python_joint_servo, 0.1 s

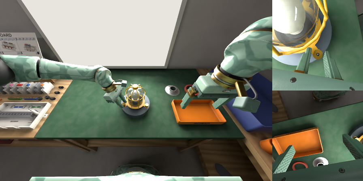R joints 106 62 -79 137 -118 123 -146, 339 -234 243, 0 0 -100, 0 100 0, 110. L joints 105 32 -119 98 -78 56 -77, 457 77 72, -16 -41 -90, -93 38 0, 29. Torso joints 294. Base. Head 0 49. Camera 162 0 526, 66 0 -75, 0 -100 0
right.servo_j([1.850, 1.078, -1.379, 2.396, -2.054, 2.145, -2.541])
right.gripper.move(0.110)
left.servo_j([1.829, 0.552, -2.077, 1.717, -1.365, 0.978, -1.337])
left.gripper.move(0.029)
torso.move(0.294)
base.move(0.000, 0.000, 0.000)
head.move(-0.001, 0.851)

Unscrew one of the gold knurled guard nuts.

left.servo_j([1.827, 0.550, -2.076, 1.713, -1.364, 0.981, -1.343])
